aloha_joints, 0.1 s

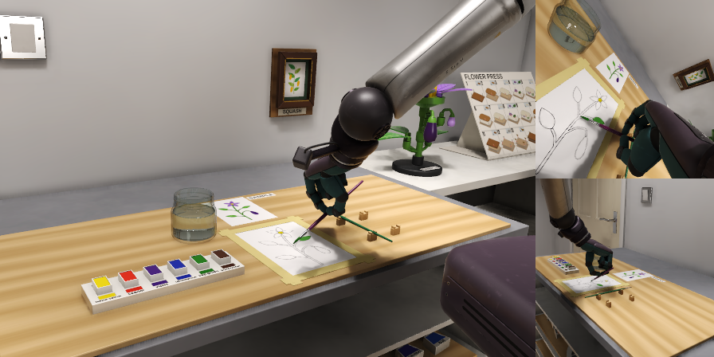R joints 14 46 58 121 70 -54 -89, 470 191 55, 11 -26 -96, 94 34 2, 0, tips 17 37 106, 19 53 109, 7 44 65, -10 42 58, -21 40 53. Torso joints 696. Base. Camera -306 469 359, 94 -20 -28, -19 -98 4
[0.242, 0.795, 1.015, 2.119, 1.221, -0.934, -1.546, 0.00, 0.017, 0.037, 0.106, 0.019, 0.053, 0.109, 0.007, 0.044, 0.065, -0.010, 0.042, 0.058, -0.021, 0.040, 0.053, 0.696, 0.000, 0.000, 0.000]

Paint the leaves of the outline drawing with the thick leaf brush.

[0.241, 0.800, 1.012, 2.118, 1.217, -0.934, -1.544, 0.01, 0.018, 0.040, 0.105, 0.020, 0.049, 0.106, 0.006, 0.044, 0.065, -0.011, 0.043, 0.057, -0.020, 0.040, 0.054, 0.696, 0.000, 0.000, 0.000]
